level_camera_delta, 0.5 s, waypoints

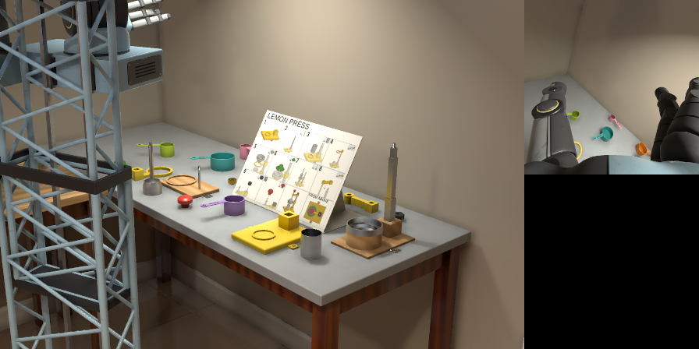R -417 315 2470, 37 13 92, 86 -42 -28, 152, tips 0 -93 176, 30 125 157, 0 90 178, -30 125 157. Base. Camera 851, 0 32 95, 100 -1 0

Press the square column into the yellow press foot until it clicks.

R542535546484468487500t500500500i500499501m500500500r500499501 B500500500
